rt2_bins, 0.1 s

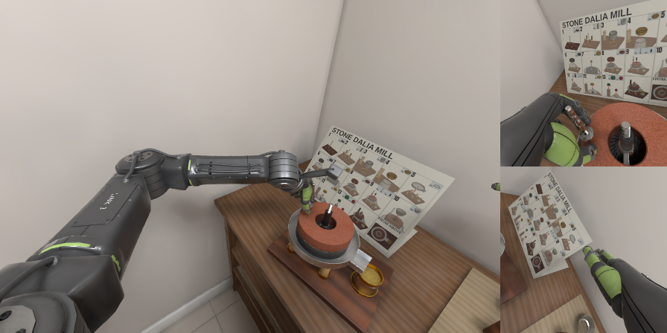R 514 -280 326, -1 0 -100, 100 9 -1, 30, tips 56 104 74, 27 144 96, 4 154 102, -18 145 97, -40 123 85. L 556 87 179, 4 -31 -95, -98 -18 1, 29, tips 15 -25 124, 24 -68 125, 6 -69 125, -10 -41 65, -21 -40 59. Base. Head 28 36. Camera 101 40 622, 72 38 -58, 47 -89 0

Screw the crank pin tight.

0 128 128 128 128 128 128 176 128 128 128 128 128 128 128 128 128 128 128 128 128 128 128 128 128 128 128 127 165 179 128 128 128 128 128 128 128 128 128 128 128 128 128 128 128 128 128 128 128 128
